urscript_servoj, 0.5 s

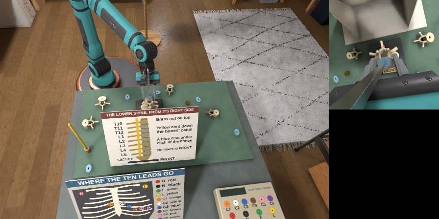R joints -81 -3 106 -19 56 -134, 216 626 167, 31 31 -90, 68 -73 -1, 45. Base. Camera 672 1024 989, -45 -29 -84, -60 80 4
servoj([-1.4212, -0.0465, 1.8573, -0.3266, 0.9807, -2.3358])
rq_move(151)
set_base([0.000, 0.000, 0.0000])

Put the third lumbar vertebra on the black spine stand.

servoj([-1.4337, -0.0661, 1.8638, -0.3268, 0.9983, -2.3279])
rq_move(109)
